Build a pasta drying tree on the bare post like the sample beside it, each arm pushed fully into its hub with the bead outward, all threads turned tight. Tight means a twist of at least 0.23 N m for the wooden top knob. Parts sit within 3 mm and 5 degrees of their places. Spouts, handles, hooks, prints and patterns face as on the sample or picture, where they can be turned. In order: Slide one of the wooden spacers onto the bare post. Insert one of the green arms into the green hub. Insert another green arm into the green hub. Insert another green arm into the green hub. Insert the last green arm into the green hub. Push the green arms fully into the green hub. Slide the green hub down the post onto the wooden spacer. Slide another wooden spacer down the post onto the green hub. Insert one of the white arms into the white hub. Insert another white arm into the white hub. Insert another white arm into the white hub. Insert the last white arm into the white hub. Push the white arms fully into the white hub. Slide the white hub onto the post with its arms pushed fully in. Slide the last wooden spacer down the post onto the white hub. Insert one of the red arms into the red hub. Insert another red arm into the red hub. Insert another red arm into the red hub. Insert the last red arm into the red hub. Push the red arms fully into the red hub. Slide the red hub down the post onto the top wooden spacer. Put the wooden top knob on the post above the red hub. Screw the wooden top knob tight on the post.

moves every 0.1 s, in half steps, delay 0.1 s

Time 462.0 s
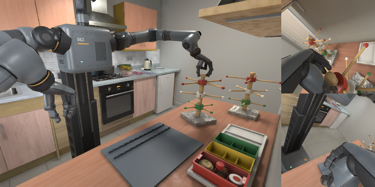C517 R434554360499600500528500596022t517528623i525567625m506566625r487540566e350499363 L601538478501600502402502478043t517483624i526424624m506423625r487460566e524475541

L502500499499412498500
L502500499502416499500
L500502500502428499500
L498502501500448500500
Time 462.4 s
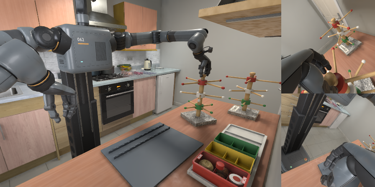C517 R434554360499600500528500596022t517528623i525567625m506566625r487540566e350499363 L601537478502600502428503430042t517483624i526424624m506424625r487460566e530478531

L499502502500468500500
L501500502500486500500
hold
hold
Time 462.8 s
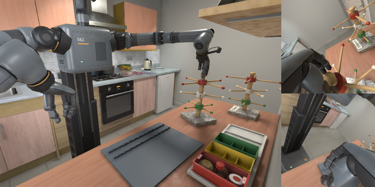C517 R434554360499600500529500596022t517528623i525567625m506566625r487540566e350499363 L601538478501600503450503414042t517483624i526424624m506424625r487460566e532480524

hold
Lt500497500i500502500m500504500
L498498499t500495500i500504500m500506500
L498496499500502500500t500495500i500504500m500506500
Lt500495500i500504500m500506500
